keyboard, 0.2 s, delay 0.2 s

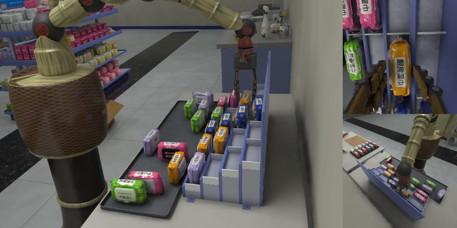R 274 492 1263, 0 100 -1, 96 0 -29, 52. Base. Camera 678, -4 40 92, 100 10 0

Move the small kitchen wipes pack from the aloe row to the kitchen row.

> f1
